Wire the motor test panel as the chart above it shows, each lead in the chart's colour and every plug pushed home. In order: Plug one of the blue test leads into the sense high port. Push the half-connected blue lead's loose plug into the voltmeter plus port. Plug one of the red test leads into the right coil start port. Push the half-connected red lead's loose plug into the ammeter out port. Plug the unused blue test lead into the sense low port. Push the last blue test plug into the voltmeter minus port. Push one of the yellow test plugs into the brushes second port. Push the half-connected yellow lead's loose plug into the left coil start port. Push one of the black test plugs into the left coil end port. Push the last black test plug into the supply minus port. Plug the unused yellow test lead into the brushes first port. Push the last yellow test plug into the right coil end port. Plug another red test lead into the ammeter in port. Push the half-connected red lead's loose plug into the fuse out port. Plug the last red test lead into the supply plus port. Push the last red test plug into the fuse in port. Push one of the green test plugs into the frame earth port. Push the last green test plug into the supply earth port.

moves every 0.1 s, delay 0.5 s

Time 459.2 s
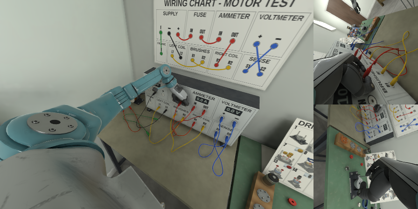C540 R626615222540592503494500600011t518528606i517566608m506543574e567603154 L536611386520595526422499562009t519470606i518436608m507457570e460570341 E546540

L497502495499498501500
L494501491500496500500
L490500487502495498500
L491499486502496498500
L494499490502497498500
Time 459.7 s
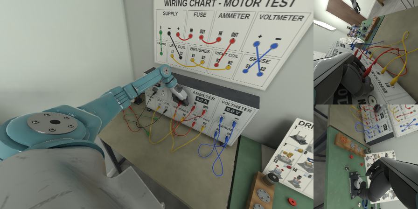C540 R626615222540592503494500600011t518528606i517566608m506543574e567603154 L536611386520594526422499562008t518469607i518436608m507457574e460570341 E546540

L498500495
hold
hold
L500500500
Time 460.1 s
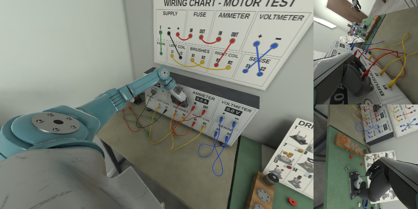C540 R626615222540592503494500600011t518528606i517566608m506543574e567603153 L532611381519594529418499557008t518469607i518436608m507457574e450572339 E546540

hold
hold
Lt500496500i501506500
hold
L500499500t500496500i500506500
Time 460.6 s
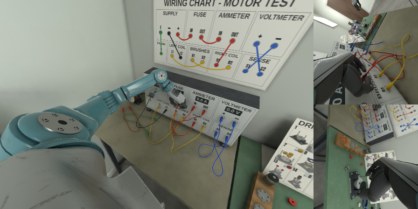C540 R626615222540592503494500600011t518528606i517566608m506543574e567603153 L532611380520593530417500556008t518469607i518436608m507457574e448573339 E546540

Li500506500
Li501506500
Lt500498499i501506499
Lt500497500i500501499
Lt501496497i501506496
Lt502486491i503515489m500500497
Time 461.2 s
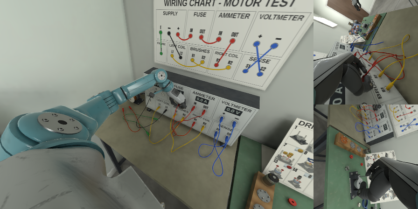C540 R626615222540592503494500600011t518528606i517566608m506543574e567603153 L532611380520593530417500556001t518465607i518443608m507457574e448573339 E546540

Lt503478484i505523482
L500500500t503480487i505520485m500500497
Lt502484490i504516488m500500497
Lt501487493i502513491m500500497
